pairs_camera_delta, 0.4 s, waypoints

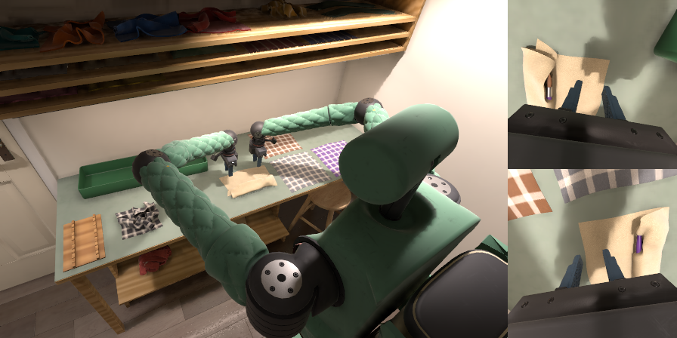R 17 -38 1502, -5 74 67, 45 62 -65, 38. L -131 12 1440, -5 74 67, -44 -62 65, 38. Base. Camera 1045, 4 -74 -68

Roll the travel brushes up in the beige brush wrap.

R: position x=+16 y=+25 z=+21 | L: position x=-14 y=+27 z=+17 | base forward=+0 left=+0 turn_left=+0.0
